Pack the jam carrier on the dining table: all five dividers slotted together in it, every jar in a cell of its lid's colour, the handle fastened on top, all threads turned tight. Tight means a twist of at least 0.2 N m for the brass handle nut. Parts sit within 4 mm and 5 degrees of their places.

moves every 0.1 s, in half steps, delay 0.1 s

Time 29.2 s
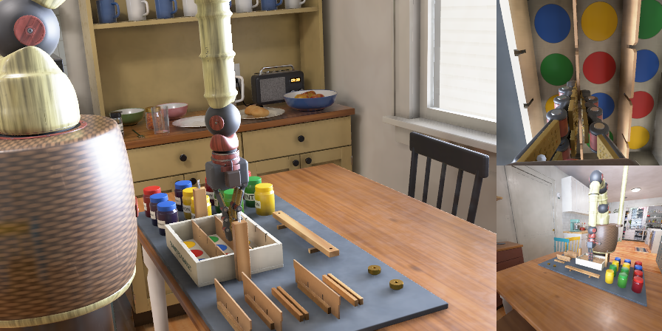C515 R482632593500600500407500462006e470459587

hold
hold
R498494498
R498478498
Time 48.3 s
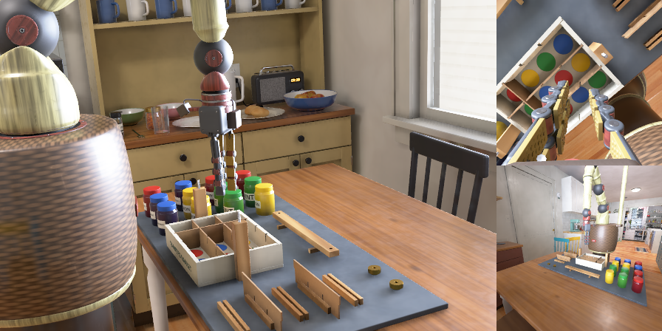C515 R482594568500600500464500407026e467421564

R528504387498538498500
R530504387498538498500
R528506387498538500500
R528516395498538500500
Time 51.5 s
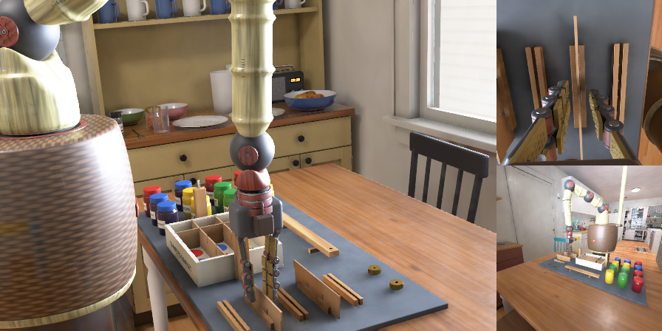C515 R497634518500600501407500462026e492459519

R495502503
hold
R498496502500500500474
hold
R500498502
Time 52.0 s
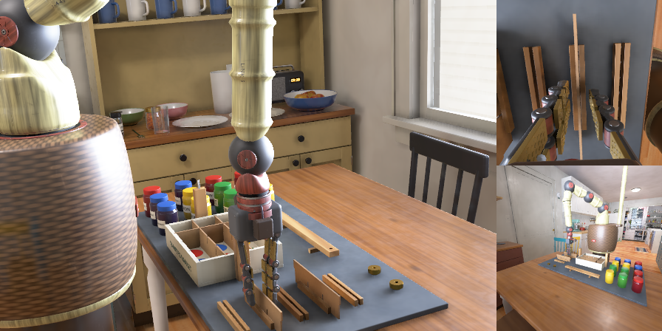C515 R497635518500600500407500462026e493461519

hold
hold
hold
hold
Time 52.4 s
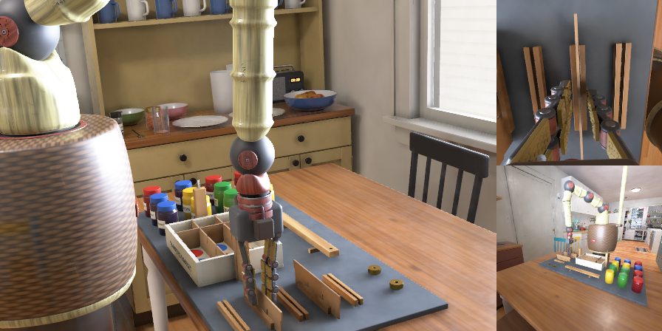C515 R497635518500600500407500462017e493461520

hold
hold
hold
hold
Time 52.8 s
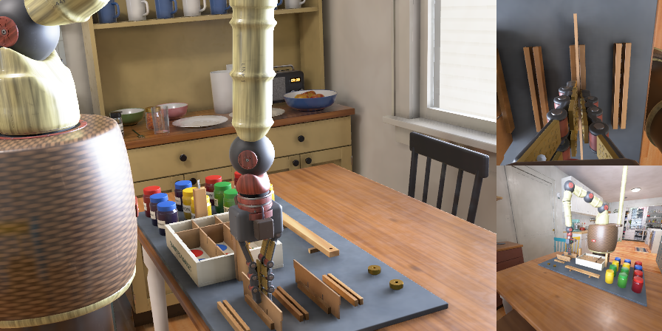C515 R497635518500600500407500462002e493461519

hold
R496498501
hold
hold
R496486501
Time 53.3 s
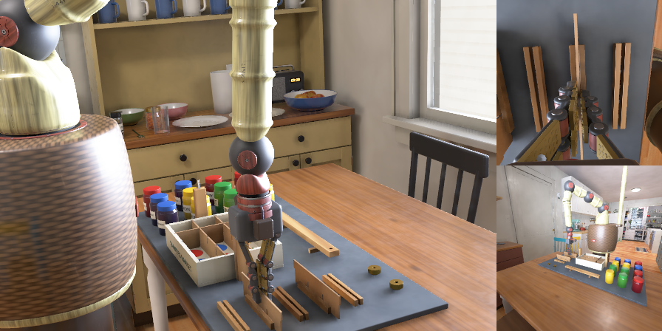C515 R497635518500600500407500462002e493461519

R498474502
R498456502
R498442502
R498430502
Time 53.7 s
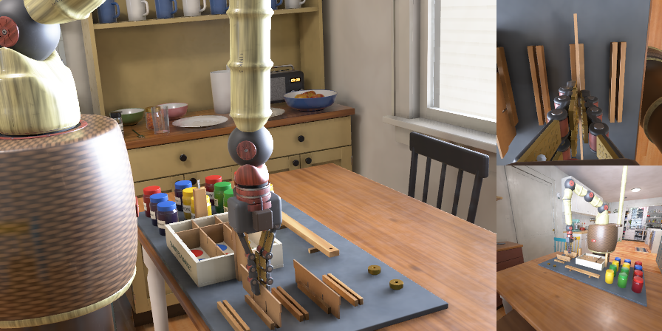C515 R497629518500600500407500462002e491456520

R498428502
R498432502500500500500
R500440500
R498454502
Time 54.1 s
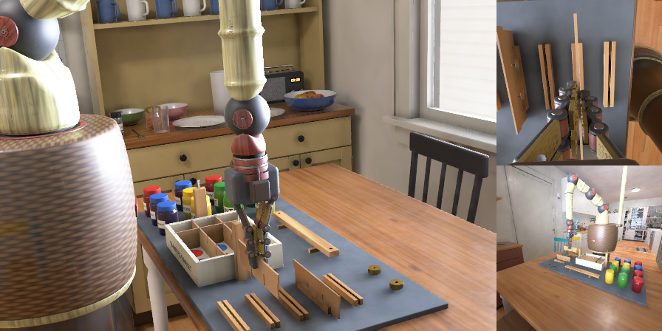C515 R497615519500600500407500462002e485443522

R500468500
R498482502
hold
hold
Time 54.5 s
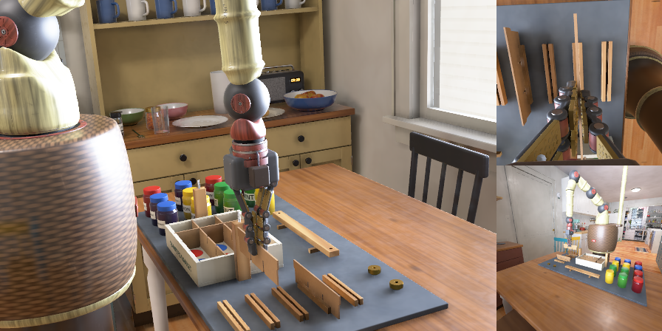C515 R497610518500600500407500462002e480437523

hold
R498478500500494500500
R496456501500486500500
R495430505500474500500
R493416515502466500500
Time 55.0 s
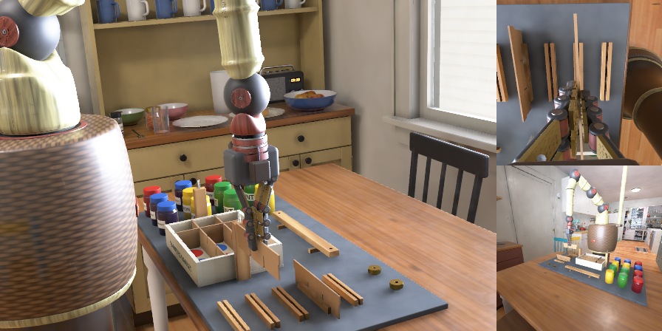C515 R497606518500600500409500458002e478433523

R489418530502462500500
R483432548502460502500
R478456569502458502500
R475474585502458502500
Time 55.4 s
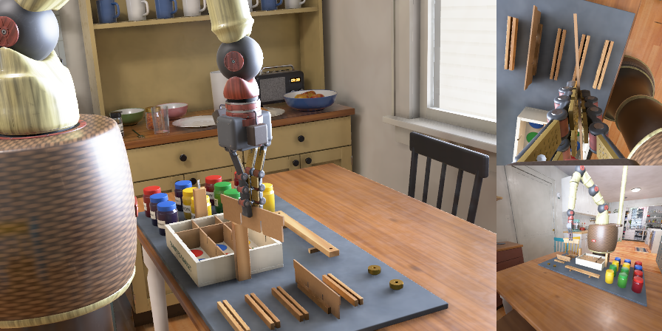C515 R495590524500600501423500436002e467420530

R471488598502458502500
R465494606502460502500
R465498610502460500500
R465498610504458501500
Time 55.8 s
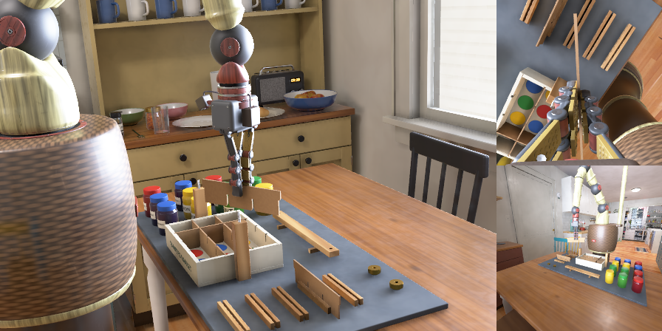C515 R490587543498600500445499416002e463416544

R465498610504458503500
R465498608504460503500
R467500608502460502500
R468502604502458500500
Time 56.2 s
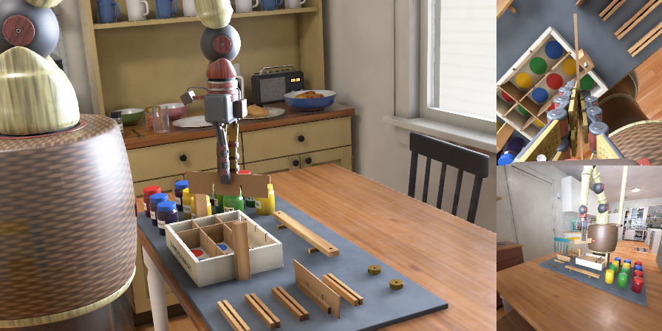C515 R483587566497600500472499404002e461416560

R472512592504458503500
R474528577504460503500
R482550556502460502500
R489568539502460500500
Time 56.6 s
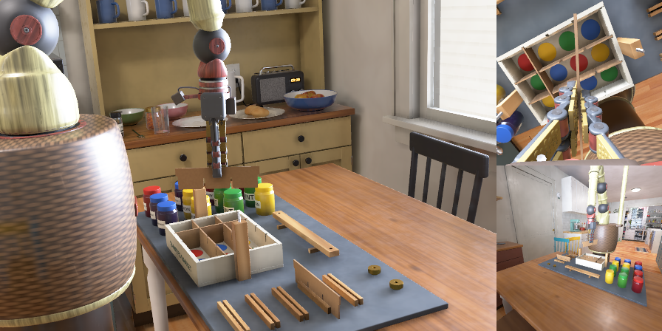C515 R477590586496600499501499400002e459419576

R494582521502460502500
R497588506502464500500
R498576498502472500500
R497558495502482500500
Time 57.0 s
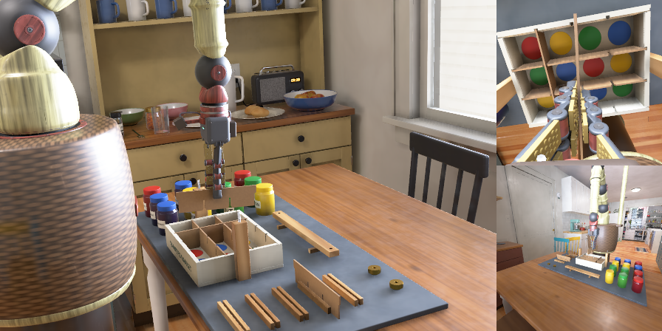C515 R476607591495600498529500404002e468433587

R496538497502490498500
R494524497
R498510498
R498502498
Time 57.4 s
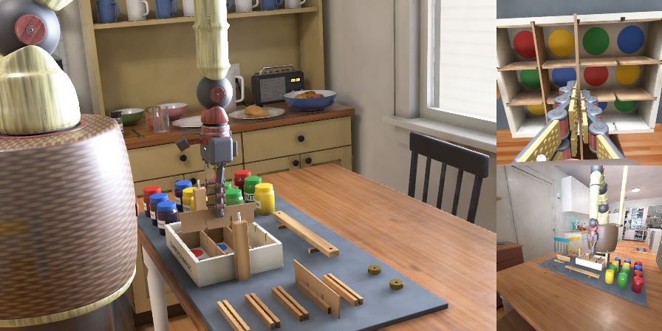C515 R475617591495600498538500407002e470443588

hold
hold
hold
hold
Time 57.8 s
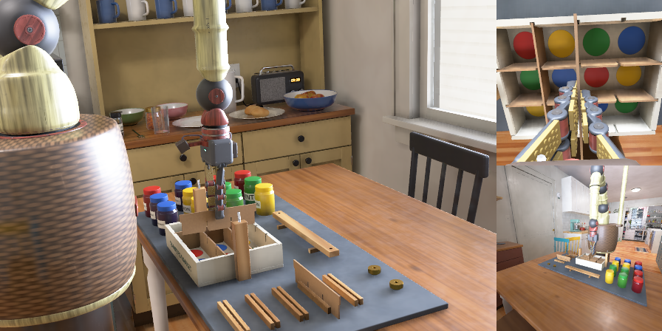C515 R476617591496600498537500407002e470444588

R497498495
R497498493
hold
hold
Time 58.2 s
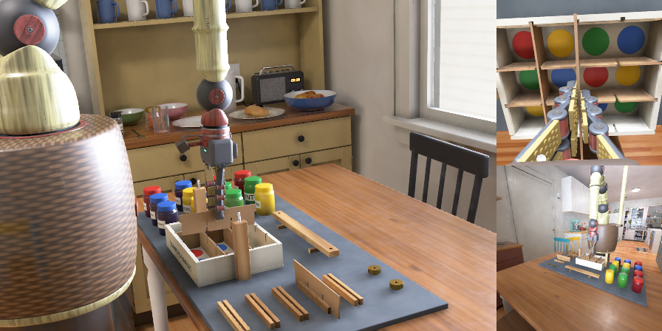C515 R476617591495600498537500407002e470444587

hold
R496500497
R496504497500500500500
R496508497
R496510497
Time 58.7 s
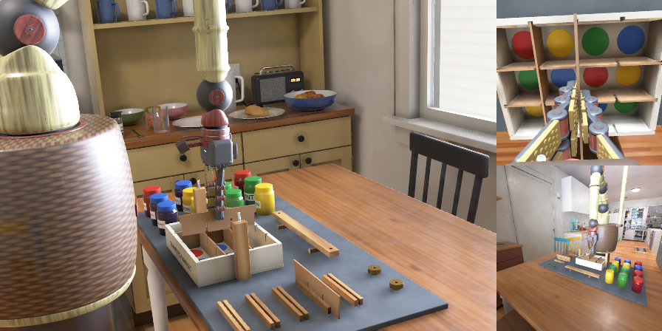C515 R476618591495600498537500407002e470444588

R498510498500500500500
R498508498
R498508498
R498508498
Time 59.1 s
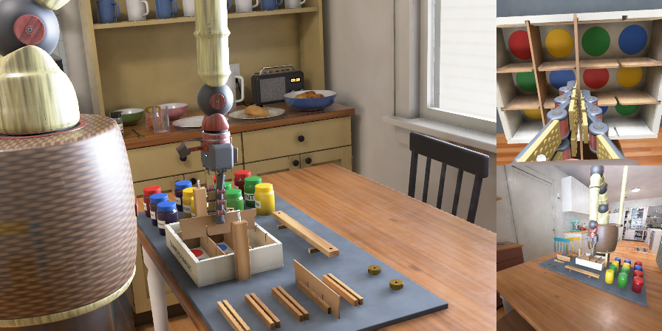C515 R475620591495600498537500407002e471447588

R496508497
R494508497
R494508497
R494508497
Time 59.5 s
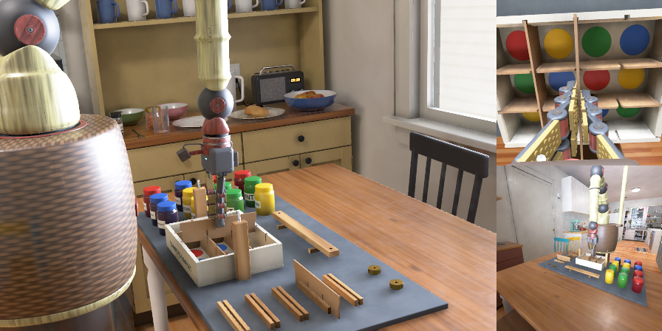C515 R475622591495600498537500407002e471449589

R498508498
R502508498
R502508498500500498500
R500506500503500494500
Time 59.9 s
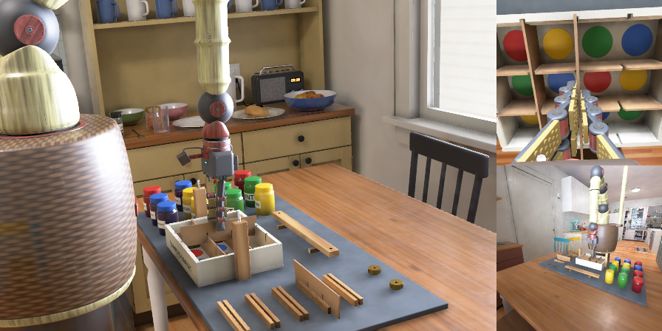C515 R475625591495600498537500407002e471451589

R494506497503500492500
R493506495503500492500
R495506495
R496508497
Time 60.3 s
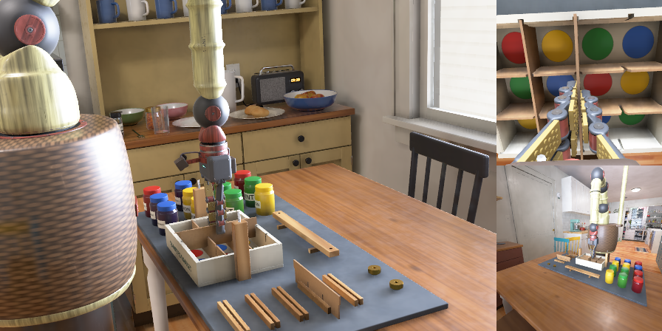C515 R475627591499600499537500407002e466453586

R496508497500500500500
R494508497
R494508497
R496508497
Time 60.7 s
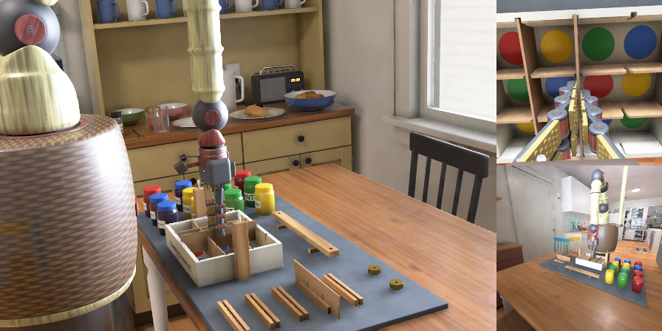C515 R475629591500600499538499407002e466455586

R496510497
R496510497
R496510497
R496508497
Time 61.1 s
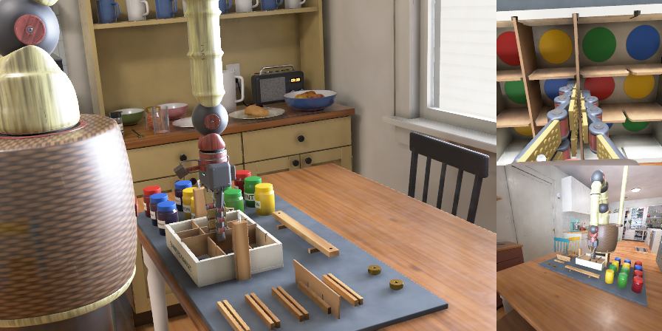C515 R475631591500600499538499407002e466457586

R496506497
hold
hold
R498498498
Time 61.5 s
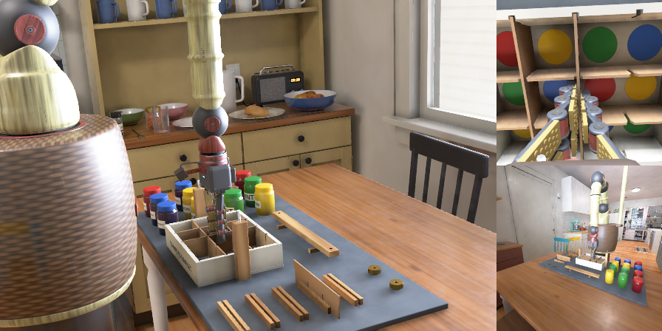C515 R475632591500600499538499407002e466459586

hold
hold
hold
R498498498500500500510
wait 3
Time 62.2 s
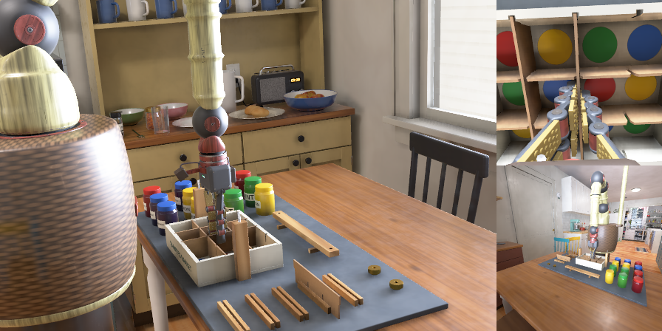C515 R475632591500600499538499407002e466459586

hold
hold
R496494497
R496480497
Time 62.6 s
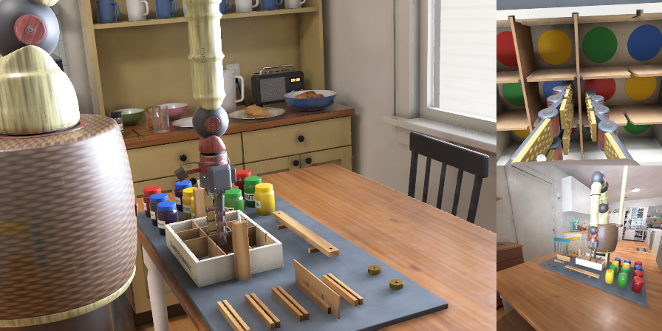C515 R475632591500600499538499407016e466459586

R496460497502502500510
R496432497502512500500
R496412497500522500500
R498410498500526500500
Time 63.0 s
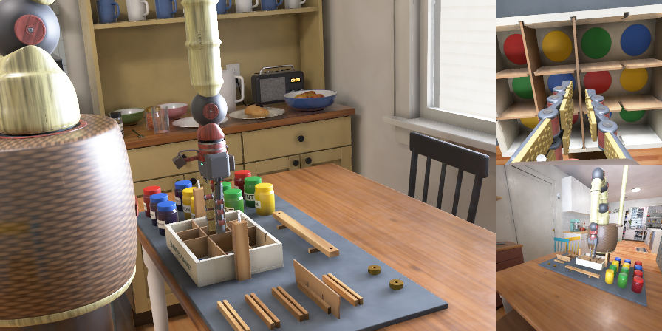C515 R475622591500600500532500405017e464451585

R499422496500526502500
R501428494500526500500
R502444490500522500500
R506462487500520500500
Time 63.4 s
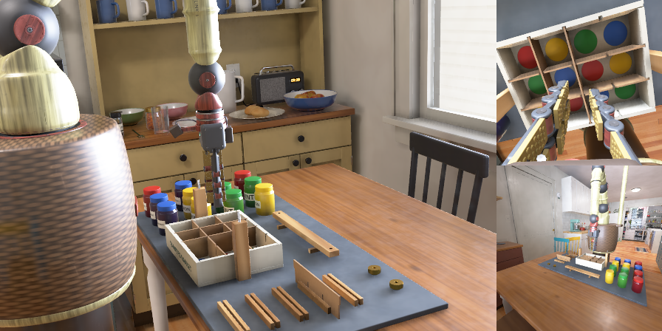C515 R476606590501600500515500401026e464434584

R507472483500518502500
R507474483500516502500
R508474479500516500500
R523474461498524500500
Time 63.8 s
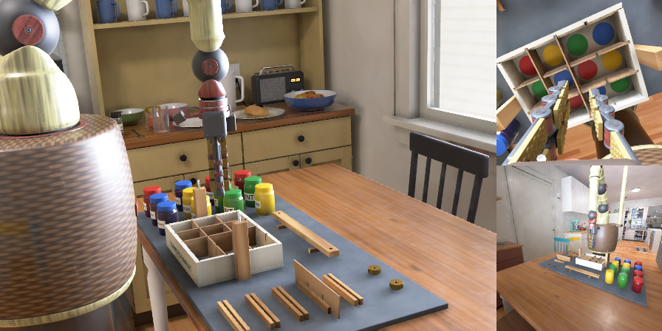C515 R478600588500600501503501400026e465427581

R541474440498534500500
R560482421498540500500
R570492411498542500500
R577496408500542500500
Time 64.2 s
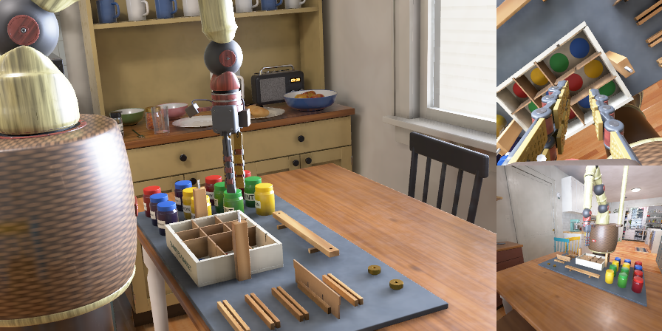C515 R488596575500600500478500402026e467423571

R579496408500542500500
R577496410498542500500
R577498410498542500500
R574500412498542498500
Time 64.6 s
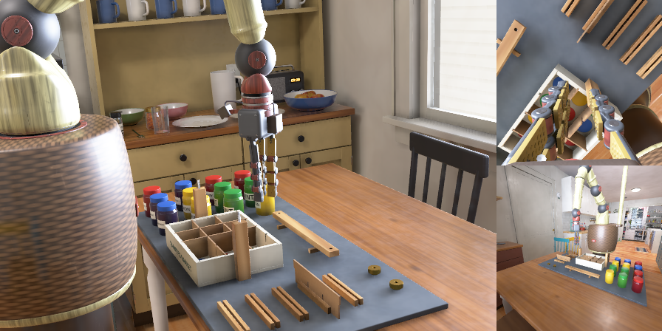C515 R504596557499600501450500413026e473425555

R574504413498540498500
R562518426498540500500
R551536440498542500500
R536562458498542498500
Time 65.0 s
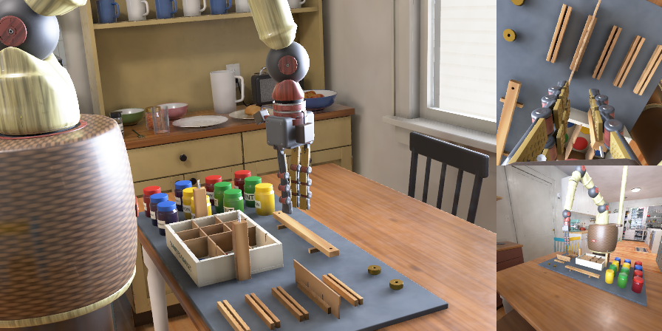C515 R518598540499600501427500431026e478430542

R523580474498540498500
R508586489498536498500
R502578498498530498500
R498556502500520498500
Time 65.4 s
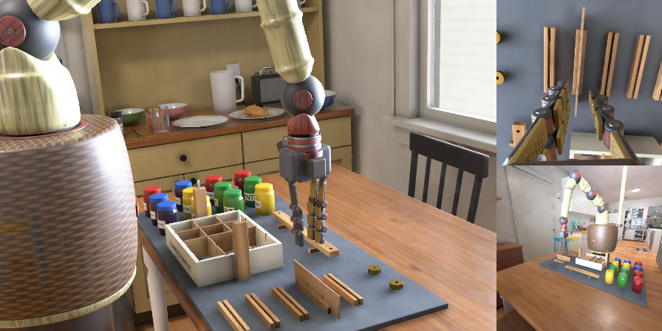C515 R523615535500600500411500454026e488444538

R495534503500512498500
R498514502498506498500
hold
hold
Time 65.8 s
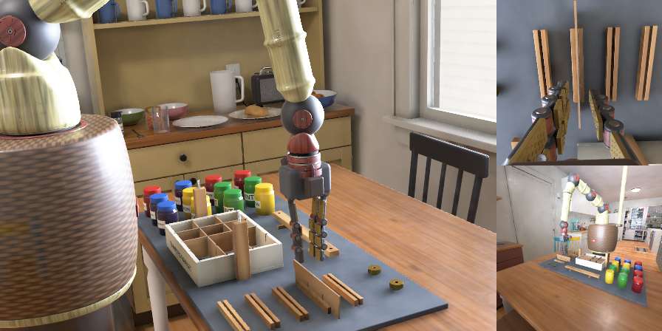C515 R523622535500600500408500461026e492451537

hold
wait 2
R500496502
hold
hold
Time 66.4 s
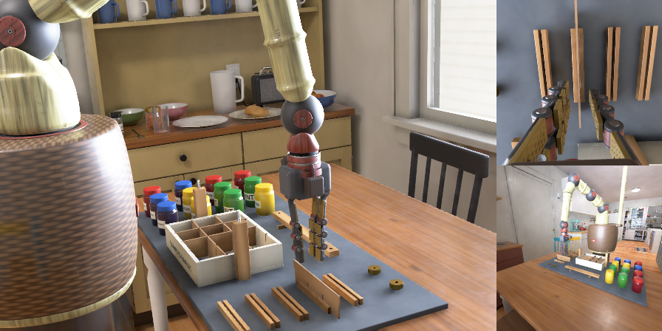C515 R523622535500600500408500461026e492451538

hold
R502508488
R506524477502502500500
R509544471
R509554473500502500500
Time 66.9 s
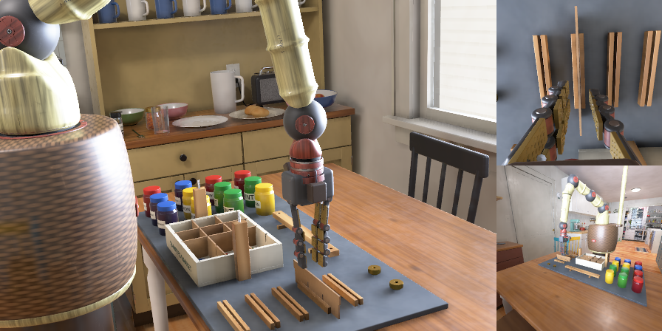C515 R524625532500600500407500462026e493454536

R505548485
R499532496
R498512502
hold
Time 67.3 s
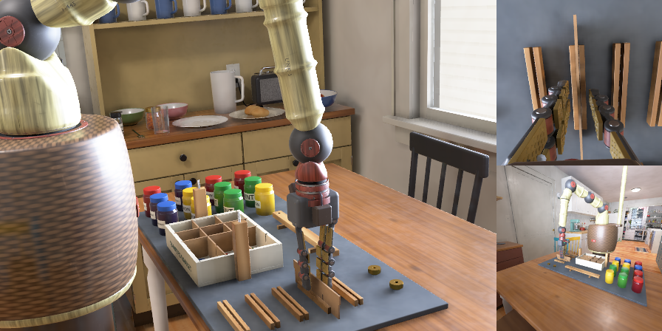C515 R525635529500600500407500462026e497463533

R498496500
R498498500500500500474
hold
hold
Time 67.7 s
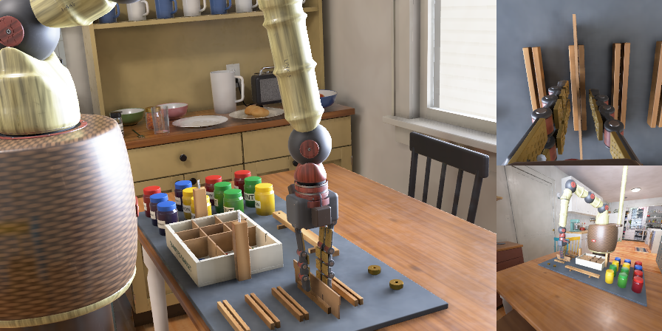C515 R525635529500600500407500462026e497464533

hold
hold
hold
hold
